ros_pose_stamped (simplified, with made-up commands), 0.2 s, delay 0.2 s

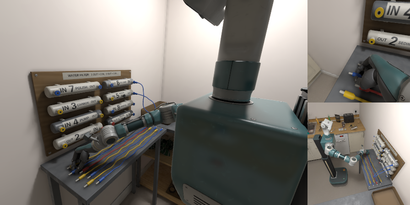R 614 96 16, -8 53 -84, 99 13 -1, 3, tips 15 34 124, 16 58 125, 7 45 64, -10 42 57, -22 41 52. Base. Camera 10 314 505, 58 -77 -27, -79 -61 5
pose: {position: {x: 0.6141, y: 0.0956, z: 0.0162}, orientation: {x: -0.633, y: -0.721, z: -0.182, w: 0.213}}
gripper: {position: 0.0028}
thumb: {thumb_x: 0.0151, thumb_y: 0.0336, thumb_z: 0.1236}
index: {index_x: 0.0161, index_y: 0.0577, index_z: 0.1252}
middle: {middle_x: 0.0066, middle_y: 0.0451, middle_z: 0.0635}
ring: {ring_x: -0.0104, ring_y: 0.0424, ring_z: 0.0567}
little: {little_x: -0.0222, little_y: 0.0414, little_z: 0.0520}
base: {forward: 0.0000, left: 0.0000, turn_left: 0.000}

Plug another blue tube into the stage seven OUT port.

pose: {position: {x: 0.6139, y: 0.0941, z: 0.0171}, orientation: {x: -0.633, y: -0.721, z: -0.182, w: 0.214}}
gripper: {position: 0.0000}
thumb: {thumb_x: 0.0171, thumb_y: 0.0456, thumb_z: 0.1206}
index: {index_x: 0.0181, index_y: 0.0457, index_z: 0.1212}
middle: {middle_x: 0.0065, middle_y: 0.0450, middle_z: 0.0633}
ring: {ring_x: -0.0105, ring_y: 0.0425, ring_z: 0.0567}
little: {little_x: -0.0218, little_y: 0.0413, little_z: 0.0521}
base: {forward: 0.0000, left: -0.0002, turn_left: 0.000}
